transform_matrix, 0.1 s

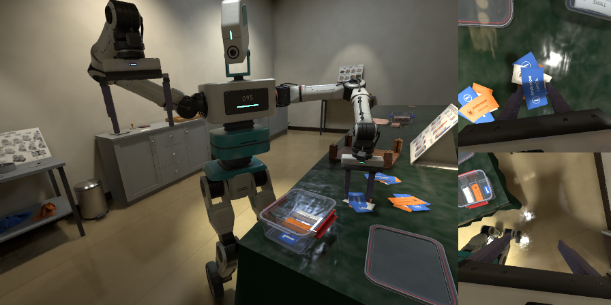R 347 -413 378, 0 0 -100, 0 -100 0, 128. L 458 296 15, 0 0 -100, -72 -69 0, 59. Base. Camera 970 -407 464, -89 33 -30, 37 93 -8
right matrix: 1.000 -0.001 0.001 0.347 -0.001 -1.000 0.000 -0.413 0.001 0.000 -1.000 0.378; gripper: 0.128
left matrix: 0.690 -0.724 -0.002 0.458 -0.724 -0.690 -0.003 0.296 0.001 0.004 -1.000 0.015; gripper: 0.059
base: 0.000 0.000 0.000

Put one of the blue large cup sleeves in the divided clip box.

right matrix: 1.000 -0.001 0.000 0.347 -0.001 -1.000 0.000 -0.413 0.000 0.000 -1.000 0.378
left matrix: 0.690 -0.724 0.000 0.457 -0.724 -0.690 0.004 0.296 -0.003 -0.003 -1.000 0.012; gripper: 0.056
